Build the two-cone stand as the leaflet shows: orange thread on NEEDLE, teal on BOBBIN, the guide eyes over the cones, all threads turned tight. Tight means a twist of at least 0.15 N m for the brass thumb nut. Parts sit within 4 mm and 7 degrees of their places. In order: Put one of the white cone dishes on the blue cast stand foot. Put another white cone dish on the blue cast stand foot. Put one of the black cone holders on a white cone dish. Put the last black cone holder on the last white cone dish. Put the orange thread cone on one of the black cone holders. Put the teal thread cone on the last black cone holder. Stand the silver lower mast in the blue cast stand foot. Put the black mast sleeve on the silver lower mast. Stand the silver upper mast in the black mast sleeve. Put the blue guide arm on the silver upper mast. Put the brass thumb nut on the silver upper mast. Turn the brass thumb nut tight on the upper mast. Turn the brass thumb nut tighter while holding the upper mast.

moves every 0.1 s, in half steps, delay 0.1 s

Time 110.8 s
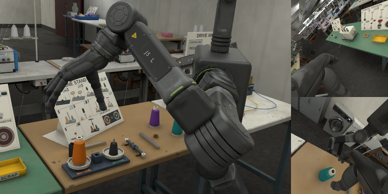C519 R554640626500600500546500411070t515504624i523589625m506589625r490540566l478539560e608565637 L466565415500600500599499515096t515512623i521394624m504394625r487393622l472396602e537561375

R498504502
hold
R498500500
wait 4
R494500499
R493500497
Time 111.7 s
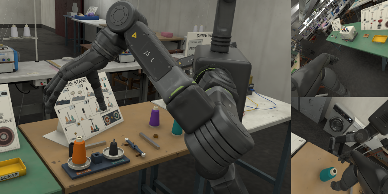C519 R554642626500600500546500411070t515504624i523589625m506589625r490540566l478539560e608565637 L466565416500600500599499515096t515512623i521394624m504394625r487393622l472396602e537561375

hold
hold
hold
R498510500t500504500i500496500m500497500
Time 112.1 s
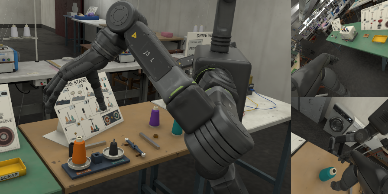C519 R554642626500600500546500411070t515504624i523589625m506589625r490540566l478539560e608565638 L466565415500600500599499515096t515512623i521394624m504394625r487393622l472396602e537561375

R498522502t500507501r500500499l501500499
R498536502t500503500m500498500r499500500l501500500
R498546500t500506500i500497500m500498499
R500550500t500499500i500499500m500499500
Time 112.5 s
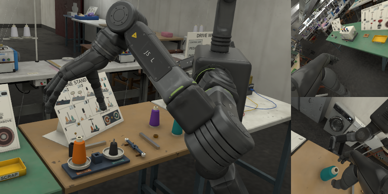C519 R554646626500600500546500411062t515509624i523586625m506586625r490540566l479539560e606565639 L466565415500600500599500515096t515512623i521394624m504394625r487393622l472396602e537561375

R500550500
R498538500i500501500r501500500
R498526500
Re500506498
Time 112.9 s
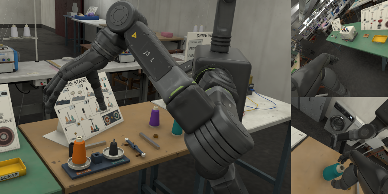C519 R554655626500600500546500411062t515509625i523585625m506585625r490540566l479539560e601565641 L466565416500600500599499515096t515512623i521394624m504394625r487393622l472396602e537561375

hold
hold
hold
hold
Rt500505500i500494500m500495500
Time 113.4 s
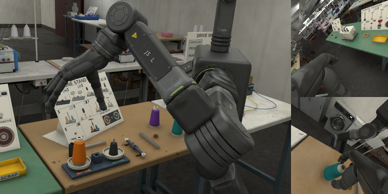C519 R554656626500600500546500411062t515508625i523585625m506585625r491540566l479539560e601566641 L466565415500600500599500515096t515512623i521394624m504394625r487393622l472396602e537561375

hold
Rm500495500
Rt500504500i500495500m500495500
Rt500504500i500495500m500495500
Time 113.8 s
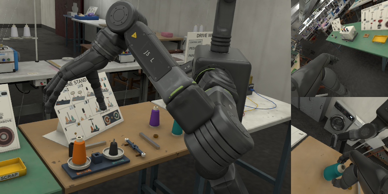C519 R554656626500600500546500411052t515513625i523579625m506580625r491540566l479539560e601566641 L466565416500600500599499515096t515512623i521394624m504394625r487393622l472396602e537561375

Rt500504500m500495500
Rt500504500i500496500m500495500
Rt500504500i500496500m500495500
Rt500504500i500496500m500495500
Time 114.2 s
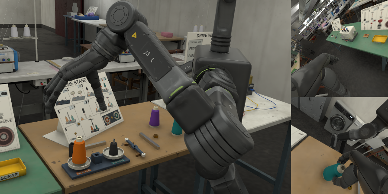C519 R554656626500600500546500411041t515517625i523574625m506574626r491540566l479539560e601566641 L466565415500600500599499515096t515512623i521394624m504394625r487393622l472396602e537561375

Ri500499500m500498499
Rt500512498i500496499m500495498r500500498l500500498
Rt501520496i499492499m500492497r500500497
Rt501522495i499490498m500490497l500500497
Rt502522495i499489498m500488497r499500497
Rr499500497l501500498
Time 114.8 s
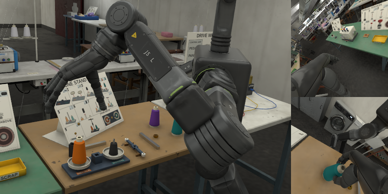C519 R554656626500600500546500411037t515520624i524572625m506572625r491540563l479539557e601566641 L466565416500600500599499515096t515512623i521394624m504394625r487393622l472396602e537561375

Ri499489498r500500497l501501498
Rt502522494m499488496r500500497l501501498
R498496500l500500498
R498478500r500501497l500500498
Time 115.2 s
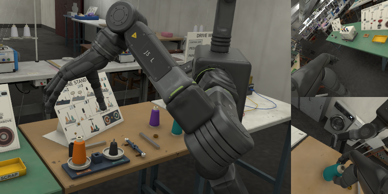C519 R554656626500600500546500411037t515520624i524572625m506572625r490540560l479540555e601566641 L466565415500600500599499515096t515512623i521394624m504394625r487393622l472396602e537561375

R495458497
R479440483500498500500r500501498l500501498
R460436463500496500500
R435444441500488500500
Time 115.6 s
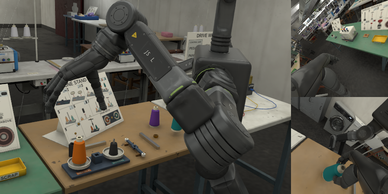C519 R552648624500600500546500411037t516520624i524572625m506572625r490541557l479541552e604565640 L466565416500600500599500515096t515512623i521394624m504394625r487393622l472396602e537561375

R416456425500480500500r499501499l500501499
R405470417500472500500
R400478414498470500500
R402486413498470500500
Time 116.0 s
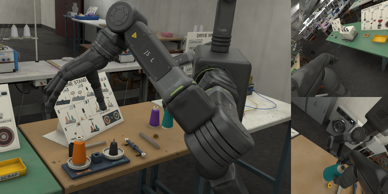C519 R537641611500600501558501419037t516520624i524572625m506572625r490542556l478542551e591565645 L465565415500600500599499515096t515512623i521394624m504394625r487393622l472396602e537561375

R403490415500470500500e341494516
R403490415500468500500e332488499
R403490415500468500500e332486482
R402488413498468500500e337488467
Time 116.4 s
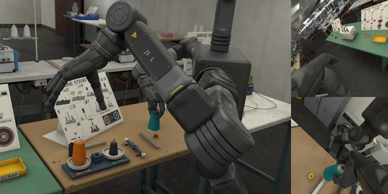C519 R519639594500600501573500432037t516520624i524572625m506572625r490542556l478542551e561564648 L465565416500600500599500515096t515512623i521394624m504394625r487393622l472396602e537560375

R405484415498468502500e347490452
R408476414500468502500e360492442
R412470414500468500500e369490433
R416464409500470500500
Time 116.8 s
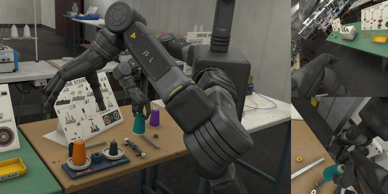C519 R501636578500600501586500449037t516520624i524572625m506572625r490542556l478542551e532562639 L465565415501600500599499515096t515512623i521394624m504394625r487393622l472396602e537560375

R416458411500472502500
R420454411498474502500
R425458414498478502500
R434470423500486500500
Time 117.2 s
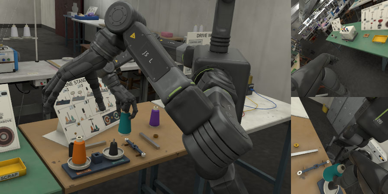C519 R485628560500600500594500466037t516520624i524572625m506572625r490542556l478542551e510560623 L465565415501600500599499515096t515512623i521394624m504394625r487393622l472396602e537561375

R446482435
R466500459
R481510479
R493512495
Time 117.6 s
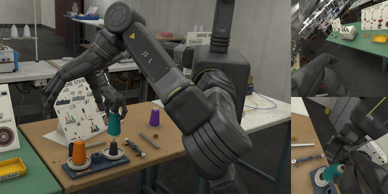C519 R476626549501600501595500470037t516520624i524572625m506572625r490542556l478542551e499560610 L465565415501600501599499515096t515512623i521394624m504394625r487393622l472396602e537561375

hold
R502502500498500502500
R502500500
hold
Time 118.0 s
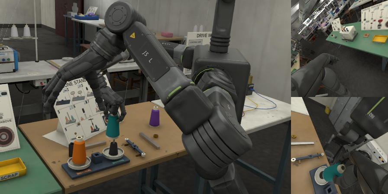C519 R475628548500600500595500470037t516520624i524572625m506572625r490542556l478542551e498561608 L465565415501600500599499515096t515512623i521394624m504394625r487393622l472396602e537561375

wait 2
Rt501522495i498488497m500488496r500501499
R503496504
R505496505
hold
R505498503
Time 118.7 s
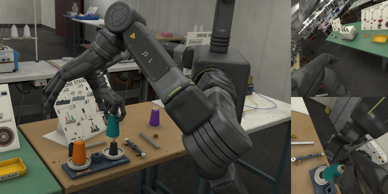C519 R475627548500600500595500470037t515520624i523572625m506572625r490543556l478542551e498561609 L465565415501600501599499515096t515512623i521394624m504394625r487393622l472396602e537561375

hold
hold
R506502499500500498500
R510506499
R510506501
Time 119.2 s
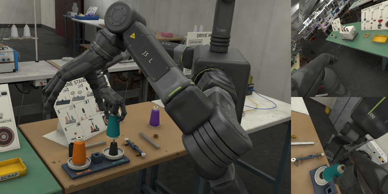C519 R476628549500600500595500470037t515520624i523571625m506571625r490543556l478542551e499561609 L465565415501600501599499515096t515512623i521394624m504394625r487393622l472396602e537561375

R506504501
R502504502
R500506502
R500506502
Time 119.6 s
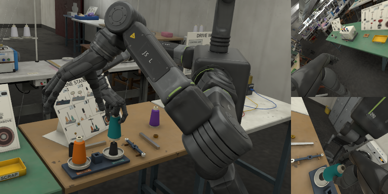C519 R477629548501600500595500470037t515520624i523571625m506571625r490543556l478542551e499562609 L465565415501600501599499515096t515512623i521394624m504394625r487393622l472396602e537561375

R502508502
R502512502
R502518502
R500528502
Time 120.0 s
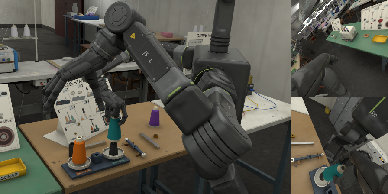C519 R477631548501600500595500470037t515520624i523571625m506571625r490543556l478542551e498563609 L465565415501600501599499515096t515512623i521394624m504394625r487393622l472396602e537561375

R502538502
R502544502
R502548502
R500548502
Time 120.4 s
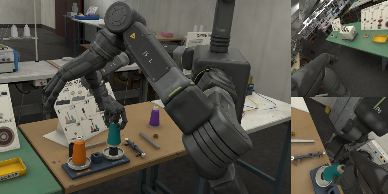C519 R477638548501600500595499470037t515520624i523571625m506571625r490543556l478542551e498566608 L465565415501600501599499515096t515512623i521394624m504394625r487393622l472396602e537561375

R502544502
R502534502500500500500
R502522502
hold
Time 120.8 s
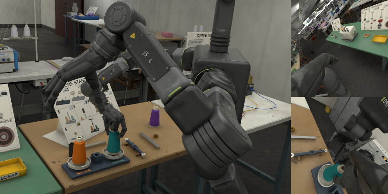C519 R477646548501600500595499470037t515520624i523571625m506571625r490543556l478542551e498571607 L465565415501600501599499515096t515512623i521394624m504394625r487393622l472396602e537561375

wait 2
R500500502t500511498i499494499m500494498
Rt500501500i500500501m500499500
Rt500499500i500501500m500501500
R502500502t500499500i500502500m500502500
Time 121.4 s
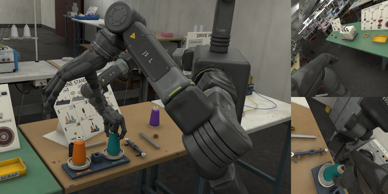C519 R477648548501600500595499470039t515518624i523573626m506572626r490543556l478542551e497572606 L465565415501600501599499515096t515512623i521394624m504394625r487393622l472396602e537561375

Rt500498500m500502500
Rt500498500i500503500m500503500
Rt500492500i500508500m500508500r500499504l501498502
Rt500493500i500509500m500509500r500499503l500499503
Rt500495500r500498507l501498506
Rt500499500r500499504l500499504
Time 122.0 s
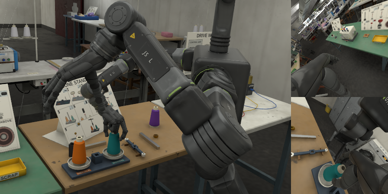C519 R477648548501600500595499470054t515511625i523581626m506581626r490542558l478541553e497572606 L465565415501600501599499515096t515512623i521394624m504394625r487393622l472396602e537561375

hold
Rr500500502l500500502
Rr500500502
Rr500500502
R500492502r500500502l501500501
R500484502l501500501
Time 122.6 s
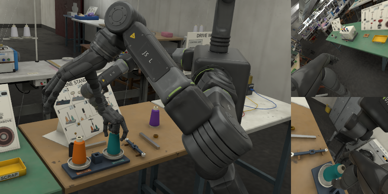C519 R477648548501600500595499470058t515510624i523583626m506583626r490541564l478539558e497572606 L465565415501600501599499515096t515512623i521394624m504394625r487393622l472396602e537561375

R500470502
R502458502e501472504
R502448502
R500446502
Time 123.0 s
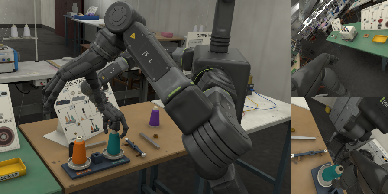C519 R477643548501600500595499469058t515510624i523583626m506583626r490541565l479539559e498569607 L465565415501600501599499515096t515512623i521394624m504394625r487393622l472396602e537561375

R500458502
R500476502
R502490502
R502498502
